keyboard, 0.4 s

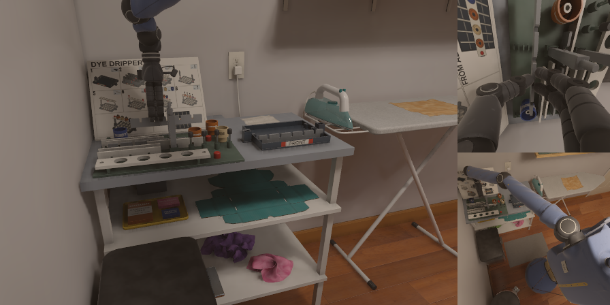R -253 302 1043, 3 99 -15, 25 -16 -95, 0, tips 0 -12 176, 15 10 178, -15 10 178. Base. Camera 402, 0 39 92, 100 0 0

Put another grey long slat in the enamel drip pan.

> d28 r75 w1
